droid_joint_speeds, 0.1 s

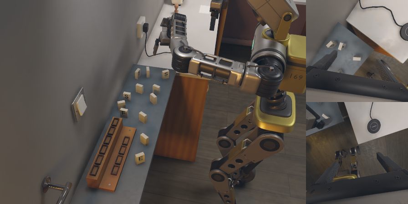R joints 123 61 -89 127 -59 104 -111, 300 -220 281, 0 0 -100, 0 -100 0, 110. L joints 93 1 -91 76 79 -78 16, 496 -100 141, 27 -15 -95, -85 -50 -17, 110. Torso joints 421. Camera 171 1117 983, 22 -70 -68, -95 -31 1

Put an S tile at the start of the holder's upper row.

[0.00, -0.01, 0.00, -0.01, 0.00, 0.00, 0.00, 0.00, -0.13, 0.04, -0.02, -0.08, 0.07, -0.05, 0.06, 0.36, -0.001]
